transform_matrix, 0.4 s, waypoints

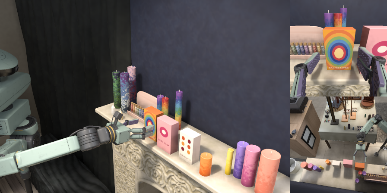R 789 -86 1117, 70 70 -14, 70 -71 0, 84. Camera 912 -1144 1734, -10 90 -42, 99 10 0
matrix: 0.100 0.705 0.703 0.789 0.097 -0.710 0.698 -0.086 0.990 -0.002 -0.139 1.117; gripper: 0.084

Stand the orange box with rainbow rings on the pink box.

matrix: 0.099 0.703 0.704 0.823 0.097 -0.711 0.697 -0.051 0.990 -0.001 -0.139 1.109
